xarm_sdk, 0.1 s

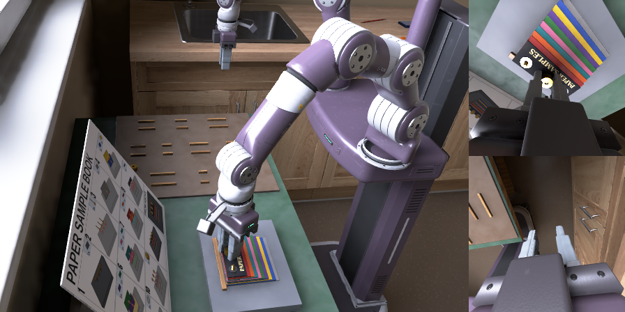R 344 -418 942, 0 1 -100, 0 -100 -1, 32. L 461 345 869, 0 0 -100, -54 84 0, 19. Base. Camera 623 941 1555, -20 -79 -59, -98 19 8
right.set_servo_cartesian([344.5, -417.8, 941.6, -179.6, 0.2, -0.1])
right.set_gripper_position(285)
left.set_servo_cartesian([460.7, 345.5, 868.8, 179.7, -0.1, -147.4])
left.set_gripper_position(170)
base.move(0.0, 0.0, 0.0)

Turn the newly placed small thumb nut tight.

right.set_servo_cartesian([344.6, -417.6, 941.7, -179.6, 0.2, -0.1])
left.set_servo_cartesian([460.8, 345.4, 868.0, 179.8, 0.3, -147.0])
left.set_gripper_position(0)
base.move(0.2, 0.0, 0.0)
